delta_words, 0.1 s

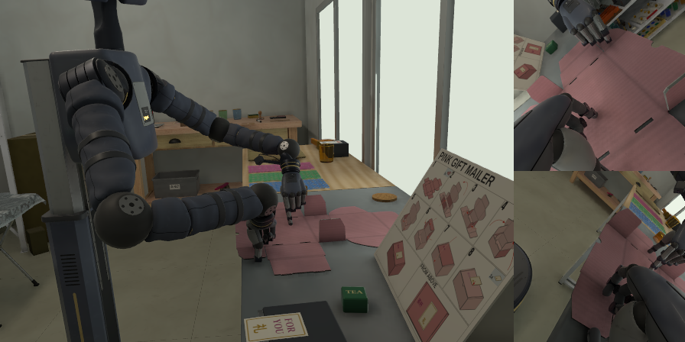R -25 444 960, 0 100 8, -7 -8 99, 29, tips 16 16 107, 16 77 107, 6 43 74, -10 40 66, -22 39 60. L 79 428 1203, 1 100 -1, 1 1 100, 65, tips 15 8 124, 15 -99 126, 6 -45 63, -10 -42 56, -22 -41 51. Base. Camera 442, -1 22 97, 100 6 0

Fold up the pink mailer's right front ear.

R up 7 away 4 tipaway 0 open 1t499500500i500501500m500500500r500500500l500499500 L down 13 away 2 tipaway 1 tipleft 1 close 15t500489503i500508502m500500500r500500500l500500500 B500500500
